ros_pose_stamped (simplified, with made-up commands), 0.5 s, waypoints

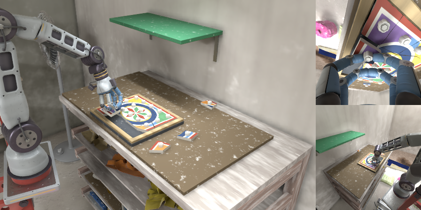R 711 19 78, 26 -27 -93, 70 72 -1, 14, tips 18 -15 131, 18 15 131, -18 5 130, -18 -5 130. Base. Camera 404 -1126 712, 36 81 -47, 91 -41 0
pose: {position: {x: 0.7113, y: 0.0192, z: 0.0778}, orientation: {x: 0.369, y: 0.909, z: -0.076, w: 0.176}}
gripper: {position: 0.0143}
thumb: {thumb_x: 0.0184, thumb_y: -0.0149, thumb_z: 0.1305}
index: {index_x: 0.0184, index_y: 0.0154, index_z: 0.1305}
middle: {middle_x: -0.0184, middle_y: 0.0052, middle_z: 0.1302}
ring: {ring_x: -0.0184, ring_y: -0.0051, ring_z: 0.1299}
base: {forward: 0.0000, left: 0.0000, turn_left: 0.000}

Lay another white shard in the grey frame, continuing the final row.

pose: {position: {x: 0.7097, y: 0.0184, z: 0.0726}, orientation: {x: 0.372, y: 0.909, z: -0.076, w: 0.171}}
gripper: {position: 0.0000}
thumb: {thumb_x: 0.0184, thumb_y: -0.0038, thumb_z: 0.1246}
index: {index_x: 0.0184, index_y: -0.0016, index_z: 0.1214}
middle: {middle_x: -0.0184, middle_y: -0.0102, middle_z: 0.1203}
ring: {ring_x: -0.0184, ring_y: 0.0104, ring_z: 0.1201}
base: {forward: 0.0002, left: 0.0001, turn_left: 0.000}
